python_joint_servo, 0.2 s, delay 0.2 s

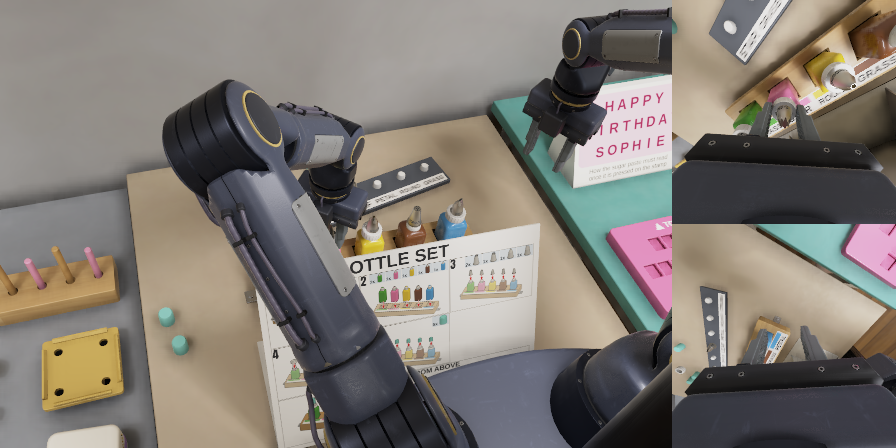R joints -31 30 -38 98 -2 56 57, 467 -228 232, 0 0 -100, -86 -51 0, 47. L joints 8 46 22 100 -48 51 4, 476 142 113, 0 0 -100, -64 -77 0, 34. Torso joints 572. Base. Camera -137 352 951, 59 -21 -78, -28 -96 5
right.servo_j([-0.545, 0.523, -0.672, 1.711, -0.036, 0.986, 0.997])
right.gripper.move(0.047)
left.servo_j([0.134, 0.799, 0.382, 1.747, -0.837, 0.890, 0.077])
left.gripper.move(0.034)
torso.move(0.572)
base.move(0.000, 0.000, 0.000)

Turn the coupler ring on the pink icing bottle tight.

right.servo_j([-0.546, 0.522, -0.672, 1.710, -0.037, 0.988, 0.997])
left.servo_j([0.243, 0.840, 0.540, 1.745, -0.961, 0.965, -0.707])
left.gripper.move(0.000)
